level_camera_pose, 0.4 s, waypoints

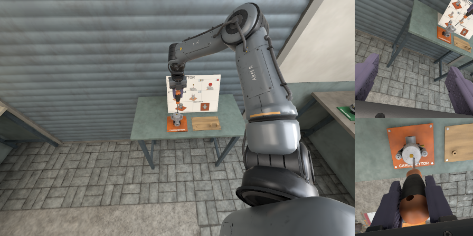R 2 556 612, 0 100 0, 99 0 12, 33. L -453 363 -135, 12 53 84, 95 -30 4, 94. Base. Head -65 52. Camera 862, 0 79 62, 100 0 0
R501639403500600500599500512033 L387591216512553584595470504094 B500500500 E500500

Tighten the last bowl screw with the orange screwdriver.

R497639403500600501558500582023 E501500
